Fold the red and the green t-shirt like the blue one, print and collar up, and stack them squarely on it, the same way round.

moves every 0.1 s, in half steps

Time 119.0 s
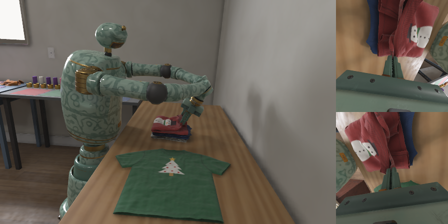C518 R523602516457590509590544492002e490550465 L526603552457590504410457508003e498544601

R510526500501500504500 L512526498501500504500
R510524500500500503500 L510526500
R507524499500500503500 L507524499500500503500
R504522499500500503500 L506522501
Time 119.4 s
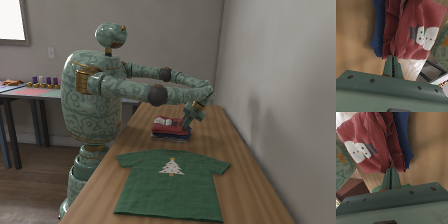C518 R525608516454588509588546492002e490554469 L528609552454589504412454508003e498549596

R502520499 L503522500501500502500e497526487
R500512500
L500504500
L498498501500500500500
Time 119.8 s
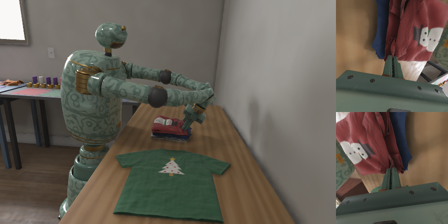C518 R525610516454588509588547492002e490556471 L528611552454589504412453508003e497552594

hold
hold
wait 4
L499500498
hold
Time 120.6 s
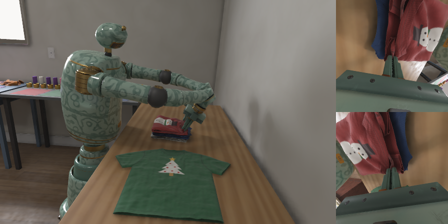C518 R525610516454588509588547492002e490556471 L528611552454588504412453508003e497552594

R502500499 L500500500
R504500499 L506500501
R508502501 L510500500500500497500
R510502500500500497500 L510502500
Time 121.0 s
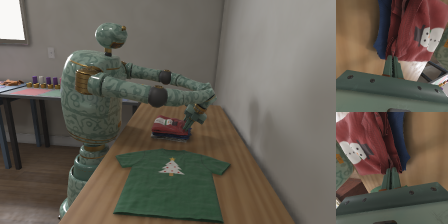C518 R527610516454588509588547492002e491556472 L530612552454589504411454508003e497552592

R507500499499500496520 L508500501499500496519
R504498499499500496500 L504498499499500496500
R503496500499500496500 L503496500499500496500
R503496500501500494500 L503496500499500496500
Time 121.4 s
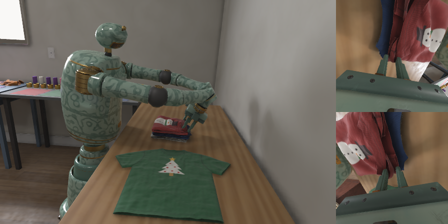C518 R528610516457590509590543492022e491556472 L531612552457590504410457508022e497552593

R507498499499500493500 L507498499499500493500
R514502499498500488500 L516502497500500487500
R522504498499500483500 L522504498500500484500
R524504498499500483500 L522502498497500484500
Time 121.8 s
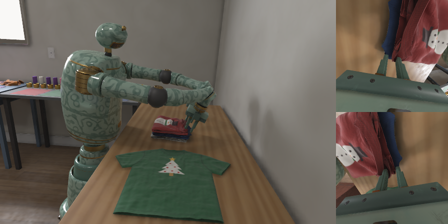C518 R532611515466594508594534492022e490556471 L535612551465594504407465508022e497552594

R523502499499500486500 L522502498497500484500
R520500499499500486500 L523500499497498484500
R519500498500500484500 L519500498499500486500
R519500498499500486500 L516500497499500486500
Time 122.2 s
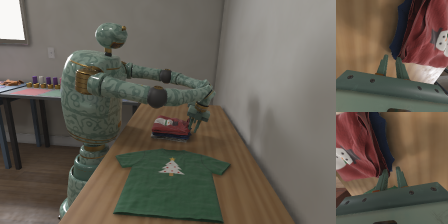C518 R536611515476597508597524492022e490556469 L540613551476597502403476509022e498551596

R517500499499500486500 L517500499499500486500
R516498500499500486500 L518498500499500486500
R514496499499500486500 L514494499500500487500
R514490499500500487500 L512490498500500487500
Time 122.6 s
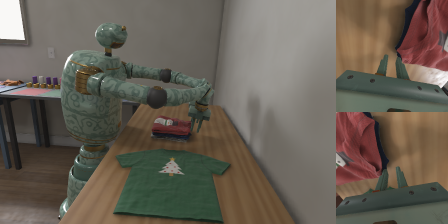C518 R540611515487599506599514491022e490556468 L543612551486599502401486509022e498551599

R513482500498500488500 L512482498498500488500
R513474500498500488500 L513474500498500488500
R508478501498500491500 L508478501498500491500
R502488499 L503488500
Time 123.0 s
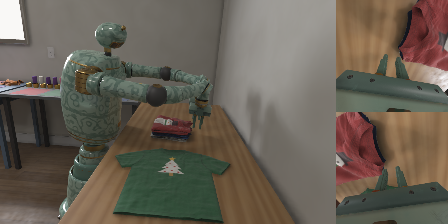C518 R542607515494600505599507491022e490554466 L546608551493600500401493509022e498548601

R500496500
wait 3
L497500500
hold
L497498500
